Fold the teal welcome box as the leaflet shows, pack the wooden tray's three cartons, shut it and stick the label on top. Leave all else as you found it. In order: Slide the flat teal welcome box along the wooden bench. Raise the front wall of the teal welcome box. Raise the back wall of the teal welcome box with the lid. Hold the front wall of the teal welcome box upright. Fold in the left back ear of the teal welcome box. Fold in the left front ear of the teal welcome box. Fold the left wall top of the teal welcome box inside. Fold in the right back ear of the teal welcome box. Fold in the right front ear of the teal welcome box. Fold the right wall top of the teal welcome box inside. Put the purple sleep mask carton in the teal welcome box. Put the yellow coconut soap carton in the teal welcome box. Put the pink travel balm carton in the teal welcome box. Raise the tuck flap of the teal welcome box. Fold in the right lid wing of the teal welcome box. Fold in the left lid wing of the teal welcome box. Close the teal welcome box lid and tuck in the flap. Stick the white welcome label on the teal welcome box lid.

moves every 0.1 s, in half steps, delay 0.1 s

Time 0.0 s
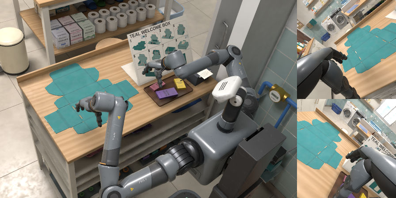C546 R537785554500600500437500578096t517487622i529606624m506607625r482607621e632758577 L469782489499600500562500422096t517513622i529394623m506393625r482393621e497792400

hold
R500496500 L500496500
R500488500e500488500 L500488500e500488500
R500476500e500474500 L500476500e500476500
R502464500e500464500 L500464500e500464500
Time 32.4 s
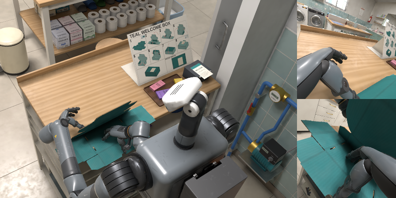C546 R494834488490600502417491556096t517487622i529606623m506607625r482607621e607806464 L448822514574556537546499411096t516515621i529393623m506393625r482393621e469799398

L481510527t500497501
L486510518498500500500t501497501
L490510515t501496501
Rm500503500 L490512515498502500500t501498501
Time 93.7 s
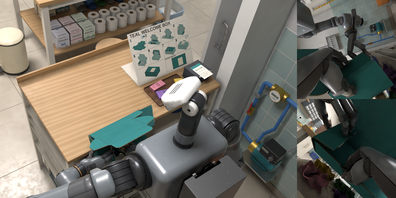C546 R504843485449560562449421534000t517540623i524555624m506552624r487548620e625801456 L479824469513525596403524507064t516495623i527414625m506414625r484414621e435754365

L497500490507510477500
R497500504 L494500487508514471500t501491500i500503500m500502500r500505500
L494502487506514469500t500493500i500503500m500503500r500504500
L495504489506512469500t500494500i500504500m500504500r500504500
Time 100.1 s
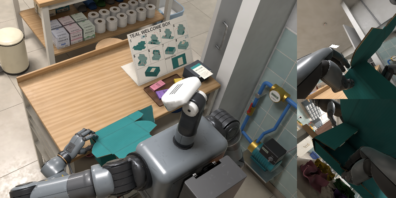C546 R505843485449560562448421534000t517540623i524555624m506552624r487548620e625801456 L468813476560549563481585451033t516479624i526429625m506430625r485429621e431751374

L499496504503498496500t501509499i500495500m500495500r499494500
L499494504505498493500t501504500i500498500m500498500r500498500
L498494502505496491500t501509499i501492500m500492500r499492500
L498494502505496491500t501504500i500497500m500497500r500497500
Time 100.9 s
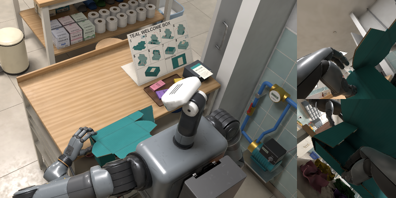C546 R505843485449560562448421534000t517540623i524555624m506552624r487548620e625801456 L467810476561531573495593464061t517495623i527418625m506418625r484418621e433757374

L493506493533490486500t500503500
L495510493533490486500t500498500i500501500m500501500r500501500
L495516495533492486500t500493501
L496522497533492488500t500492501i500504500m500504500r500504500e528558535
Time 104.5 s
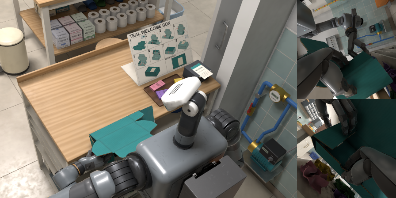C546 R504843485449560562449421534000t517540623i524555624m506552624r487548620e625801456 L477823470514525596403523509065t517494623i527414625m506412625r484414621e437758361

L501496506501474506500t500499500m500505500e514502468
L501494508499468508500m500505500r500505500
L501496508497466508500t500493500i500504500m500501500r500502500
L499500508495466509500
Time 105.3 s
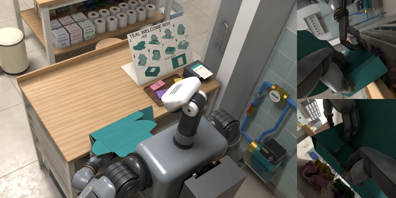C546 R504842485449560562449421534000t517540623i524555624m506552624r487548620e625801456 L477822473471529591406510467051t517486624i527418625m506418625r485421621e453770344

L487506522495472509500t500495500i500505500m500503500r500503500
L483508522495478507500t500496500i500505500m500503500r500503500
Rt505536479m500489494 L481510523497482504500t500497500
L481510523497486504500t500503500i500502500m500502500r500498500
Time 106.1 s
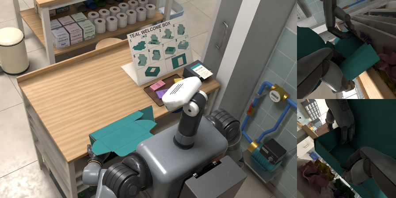C546 R505842485449560562449421534000t517540623i524555624m506552624r487548620e625801456 L471825479449531580416502446042t517481624i526423625m506423625r485426621e485792342

L494500497502506498500t500494499r500501500
L494500497502506498500t500495499i500504500m500502500r500501500
L496500497502506498500t500496499i500505500
L496500497500506498500t500495499i500506499m500502500
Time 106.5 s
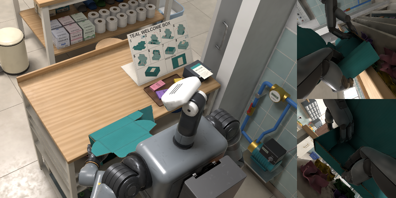C546 R504843485449560562449421534000t517540623i524555624m506552624r487548620e625801456 L470825478453530583414504450032t517473622i526425624m506425624r485427621e477789342

L494502497500504498500t500495499i499507499m500503500r500502500
L494502497502504498500t501494499m500503500
L496502497502504500500t501495499i499507499m500503500r500502500
L496502497500506500500t501494499i499507499m500503500r500502500
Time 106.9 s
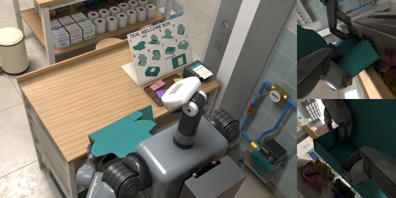C546 R504843485449560562449421534000t517540623i524555624m506552624r487548620e625801456 L469825478456530585412505453023t518467621i526429624m506428624r485429621e471785342

L496500497500504498500t500494499i499508499m500504500
L496500499500502498500t500494499i499508499r500502500
Lt500494498i499508498m500504499r500502500
Lt501493498i499509498m500504499r500502499
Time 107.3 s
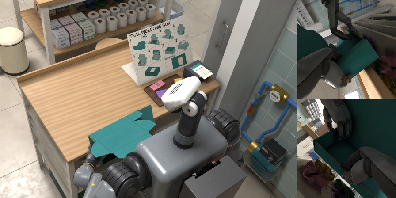C546 R504843485449560562448421534000t517540623i524555624m506552624r487548620e625801456 L468825477458530586411506455013t518462620i525433624m506432624r485431621e467783342

Lt501492498i499509498m500504499r500503499
Lt501492498i499509498
Lt501490497i499510498m500504500r500501500
Lt501489496i499511497m500504499r500501500
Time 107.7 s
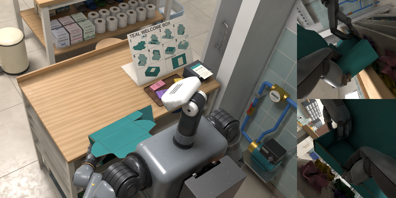C546 R504843485449560562448421534000t517540623i524555624m506552624r487548620e625801456 L468825477458530586411506455009t518460620i525435624m506434623r486434620e467782342

Lt502487496i499512497m500505499
L500500500t502486494i499513496m500505498r500501500
Lt502485494m500506498r500501500
L502500500t502484493i499514495m500506498r500502500
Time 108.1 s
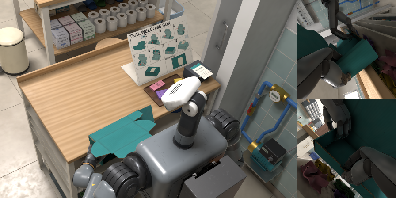C546 R504843485449560562448421534000t517540623i524555624m506552624r487548620e625801456 L468825477458530586411506455007t517459621i525436624m506435624r486434620e467782342

Lt503483493m500506498
Lt503482492i499515495m500506498r500502500
L502500500
Lt503480491i499516495m500507498r500502500
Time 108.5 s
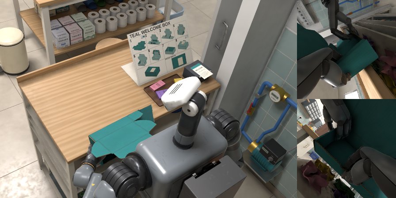C546 R504843485449560562449421534000t517540623i524555624m506552624r487548620e625801456 L468825477458530586411506454006t517459621i525437624m506436624r486436620e467782342

Lt504479490i499516494m500507498r500503500
R499496504494502497500 L500500502496502497500t504478489i499517493m500508497
R500488502485500490500 L495498509485502490500t504476488i499518493r500503499
R502480500476500483500 L492494513476500483500
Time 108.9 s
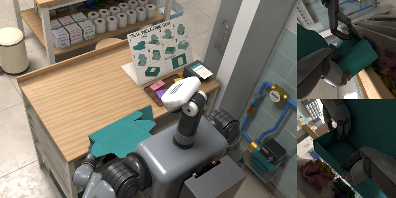C546 R505842485450562561447423536000t517540623i524555624m506552624r487548620e625801455 L468825477459533585411506455004t517459621i525438624m506437624r486437621e466782342

R500478498472500481500 L492494513473500481500t504475487i499518493m500508497r500504499e478496519
R500478500472500481500e503498429 L492494513473502481500e473494524
R498478502473500481500e493500426 L492496513473502481500t505474486i498519492e465490528
R497476504473500481500e482502438 L492496513473500479500e460488533
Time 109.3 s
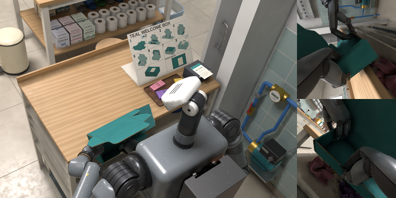C546 R505838484460579547438439549000t517540623i524555624m506552624r487548620e628800444 L467825480465554577412510454003t517458620i525438624m506438624r486437621e461781346

R497476504472500481500e477506464 L492500513471500479500t505473485i498520492m500509496r500504499
R497478506471500479500 L494502515472502481500t506472484i498521491
R495480507473500479500 L494502515472502481500
R493480507473500479500 L494502513473500481500
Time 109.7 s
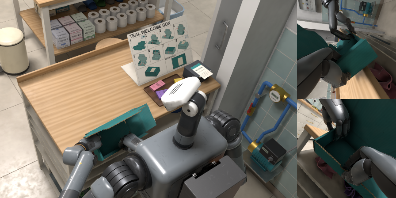C546 R505834485471591530431459559000t517540623i524555624m506552624r487548620e624801436 L465826483474572564414512451003t517458620i525438624m506438624r486438621e452778354

R491482509471500479500 L494502513473500481500
R491482509471500479500 L494504513473502481500
R489482509471502479500 L494504513472502481500
R489484511471502479500 L494506513471500479500
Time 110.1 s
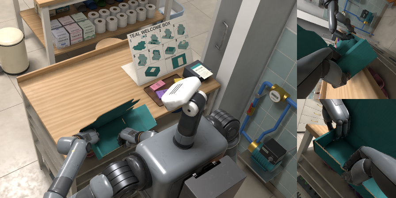C546 R505830485483598514426478564000t517540623i524554624m506552624r487548620e616805442 L463826484484585551415514449003t517458620i525438624m506438624r486438621e445775363

R489484511471500479500e438514540 L494508513471500479500
R488486514471500479500e441510558 L496508513473502481500
R488488516471500479500e444504567 L496508513473502481500
R488488516471500479500e444500571 L496510513472500481500
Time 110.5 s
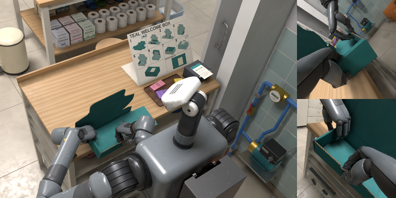C546 R503826487497600494425502566000t517539623i524554624m506552624r487548620e604808450 L462828486497595532417516446003t517458620i525438624m506438624r486438620e441774373

R488490518471502479500e446494571 L496512513472500481500
R484492520476502483500t502522491i499489495m500494497r500498499e456490566 L494510515478502485500
R481498525487502490500t500502500i500499500m500499500r500499500e471488560 L491506523489502491500
R480502531t500499500i500501500m500501500r500501500e482488551 L486502532498502496500
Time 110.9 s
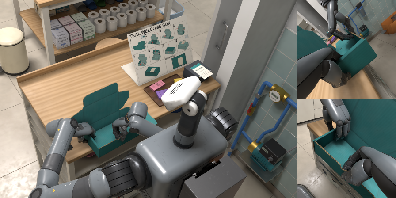C546 R501823490511596475427525563000t516538623i524554624m506552624r487548620e594807464 L460830489510599513419516443003t517458620i525438624m506438624r486438620e440774384

R478502533500504498500t500500499i500502500m500503500r500502500e482490534 L484502534500502498500
R478502533t500503499i500501500m500501500r500501500 L482502534500502500500
R480500533500504500500t501502499i500501500m500502500r500502500 L480502535500502502500
R480500531t501497499i501506500m500507500r499507500e483492524 L480502533500502500500
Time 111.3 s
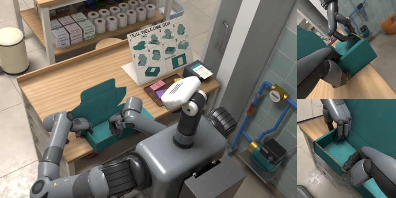C546 R496824496512596474428527564003t516536624i524556624m506553624r487549620e590805472 L456830496511599513419517444003t518457620i525438624m506438624r486439620e441775392

R479500529500502500500t501490500i501512501m500513501r499517501e489486538 L480502533500502500500
R485480526t501483500i502516501m500515501r498521501e489482542 L483502526
R494440513502502500500t500487500i501511501m500512501e482484530 L492504515
R502420500506500503500t500498500i500501500m500503500r500504500e486490520
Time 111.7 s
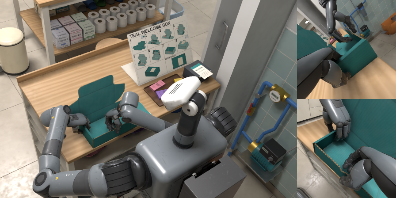C546 R493821502512596473429527565028t517524623i526569625m506567624r486567621e587802478 L452830502512599513418517445003t518457620i525438624m506438624r486438620e441774399

R505430491517496510500t500500501i500501500m500503500r500503500 L500502498
R507454491526492515500t500501500r500501500
R507474493528490517500
R507484495530490518500
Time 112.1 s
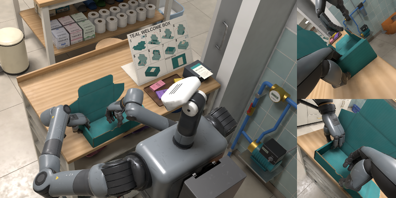C546 R494807501504599488425511565032t517522624i526571625m506571624r485571621e588801481 L452830502511598513418517445002t518457620i525438624m506438624r486438620e441774400

R505490495530492518500
R505492495528492519500t500502500i500499500
R505496495528492519500t500507499i500496499m500498499 Lt506472485r500504499
R508498497529494521500t500501500i500499500m500499500r500499500
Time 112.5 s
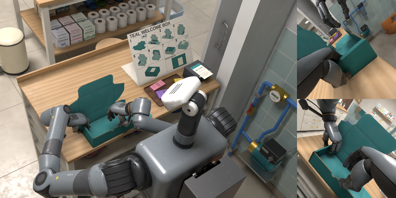C546 R494805500490599509421486560032t517523623i526571625m506571624r485571621e598801480 L452830502511599513418517445002t518457620i525438624m506438624r486438620e441774400

R506500497527496521500t501506499i500496499m500498500
R503500496522496517500t500497501i500501501m500500501
hold
R500502500
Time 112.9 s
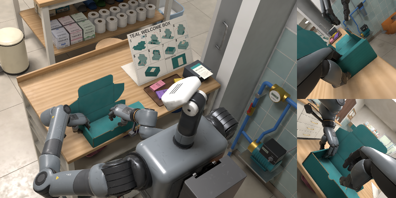C546 R495805500477594525422467554026t517527623i525568624m506570624r485570621e609801477 L452830502511599513418517445002t518457620i525438624m506438624r486438620e441774400

hold
hold
Rt503501500i500503500
Rt525511499i502521500m500511503r500504501
Rt546532487i505545492m500538502r499517502
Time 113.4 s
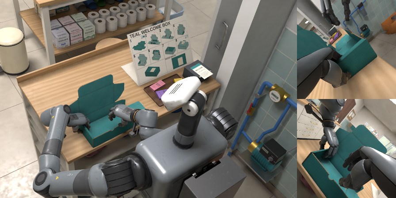C546 R495805500477594526423466553030t517524624i526570625m506570625r485570621e609801477 L452830502511599513418517445002t518457620i525438624m506438624r486438620e441774400

Rt549551471i506558481m500566489r495549495
Rt526561458i505549475m500565477r494561482
Rt496553461i503525483m500544475r495554474
Ri501510491
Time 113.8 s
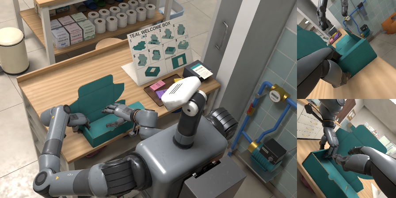C546 R495805500477594526423466553044t574570599i532629610m506632619r481615618e609801477 L452830502511599513418517445002t518457620i525438624m506438624r486438620e441774400

Rt493510493m500501499r499507494
Rt498495505i498483514m500482513r501492507
Rt495480512i494450527m500435520r504457521
Rt483468512i492426524m500405489r508415504
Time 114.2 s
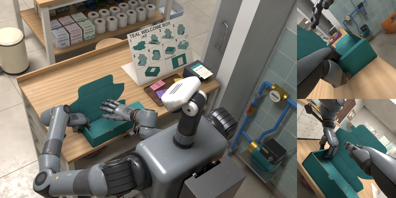C546 R495805500477594526423466553025t563599577i532636604m506644609r479639602e609801477 L452830502511599513418517445002t518457620i525438624m506438624r486438620e441774400

Rt470457503i493427508m500417457r507412467
Rt468460495i496454498m500457452r504443450
Rt478476494r501481461
Rt488487495i500496498
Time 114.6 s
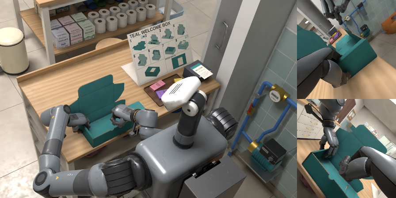C546 R495805500477594526423466553000t536557587i524551625m506545583r487543584e609801477 L452830502511599513418517445002t518457620i525438624m506438624r486438620e441774400

Rt492494496r500499494
R493502495505502505500t493495495i501510503 Lt504478489i499518493m500507498
R480506482512504513500t493494495i501510504 Lt503484493i499514495m500504499r500503499
R468510470517506520500t493495496i501511505 Lt503490496i499511496m500503499r500502499
